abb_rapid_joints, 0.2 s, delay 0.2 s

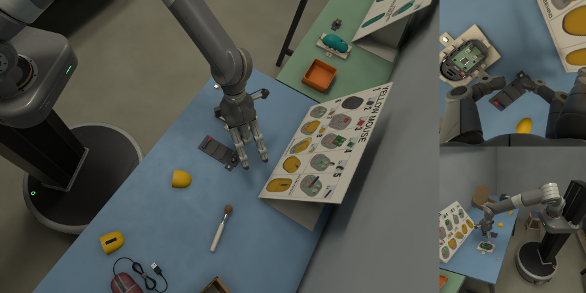R joints -49 56 -54 96 43 48 18, 697 89 66, 25 -10 -96, 51 -83 22, 24, tips 0 -25 158, 30 125 157, 0 23 160, -30 125 157. Torso joints 747. Camera 660 -359 861, -2 44 -90, 97 22 9
MoveAbsJ [-49.0,56.4,-54.2,96.3,42.9,48.3,18.3], vmax, fine, tool0;
g_MoveTo 24.2;
Set_thumb [0.0,-24.9,157.8];
Set_index [30.3,124.8,156.8];
Set_middle [0.0,22.6,159.8];
Set_ring [-30.3,124.8,156.8];
Set_torso [746.6];

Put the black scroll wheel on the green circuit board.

MoveAbsJ [-32.9,54.2,-43.4,88.6,28.5,56.8,-13.6], vmax, fine, tool0;
g_MoveTo 24.3;
Set_thumb [0.0,-24.9,157.9];
Set_index [30.3,124.7,157.5];
Set_middle [0.0,22.4,160.6];
Set_ring [-30.3,124.7,156.9];
